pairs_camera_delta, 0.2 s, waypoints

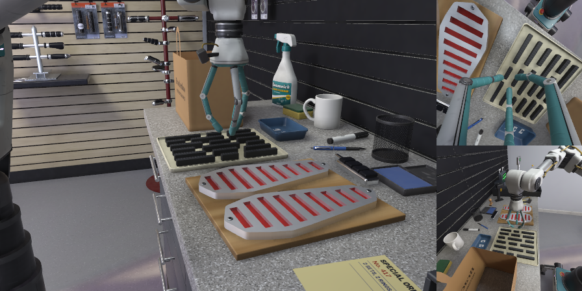R 25 -42 849, 1 94 33, -28 -31 91, 30, tips 0 -22 200, 19 10 200, -18 10 200. Base. Camera 323, -1 -94 -33

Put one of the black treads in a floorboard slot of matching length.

position x=+1 y=+36 z=+11 rotation rx=+0.0 ry=+0.0 rz=-0.1 grip=-1 thumb thumb_x=+0 thumb_y=+0 thumb_z=+0 index index_x=+0 index_y=+1 index_z=+0 middle middle_x=+1 middle_y=+0 middle_z=+0 | base forward=+0 left=+0 turn_left=+0.0
